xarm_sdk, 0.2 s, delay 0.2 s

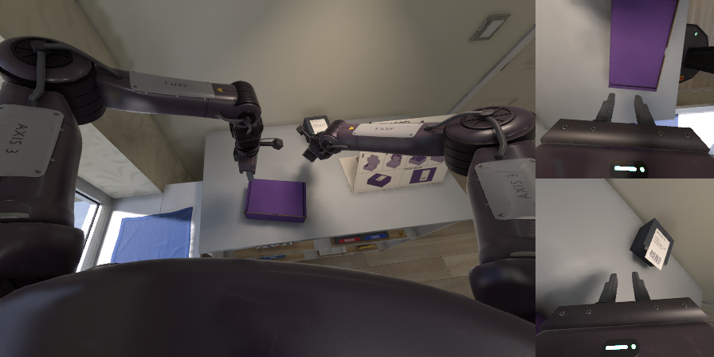R 673 -145 907, 64 -4 -77, 62 -57 54, 26. L 486 90 977, 0 0 -100, -100 0 0, 34. Base. Camera 126 6 1538, 52 4 -86, 8 -100 0
right.set_servo_cartesian([673.3, -144.8, 907.0, 144.6, -19.9, 61.0])
right.set_gripper_position(201)
left.set_servo_cartesian([485.8, 89.7, 976.8, -180.0, -0.1, -89.9])
left.set_gripper_position(266)
base.move(0.0, 0.0, 0.0)

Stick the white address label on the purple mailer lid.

right.set_servo_cartesian([722.4, -179.6, 921.7, 120.4, -8.4, 83.1])
left.set_servo_cartesian([485.8, 88.9, 977.2, -180.0, -0.1, -89.9])
left.set_gripper_position(153)
base.move(-0.1, 0.1, 0.0)
